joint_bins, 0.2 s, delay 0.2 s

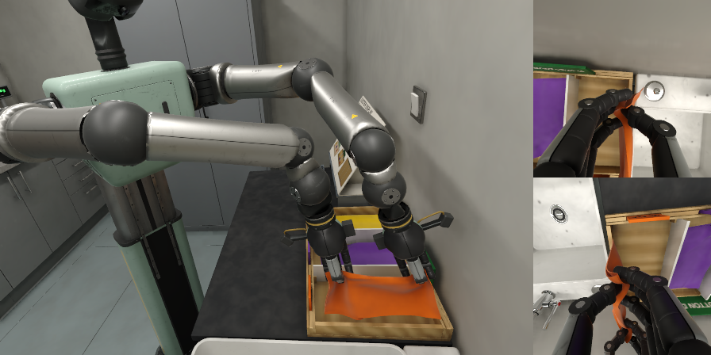R joints 97 -11 -114 62 -59 9 39, 603 143 177, 18 15 -97, -63 78 0, 0, tips 0 -8 145, 23 -3 144, 0 9 149, -23 -3 145. L joints 95 18 -118 59 -67 -4 -98, 731 247 173, 28 22 -93, 62 -78 0, 0, tips 0 6 144, 23 4 144, 0 -11 148, -23 0 144. Torso joints 870. Base. Camera 879 -278 682, -67 59 -45, 70 71 -11

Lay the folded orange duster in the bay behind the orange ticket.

112 124 125 118 144 133 129 0 128 128 128 128 128 128 128 128 128 128 128 128 116 121 118 113 126 129 120 0 128 128 128 128 128 128 128 128 128 128 128 128 128 128 128 128
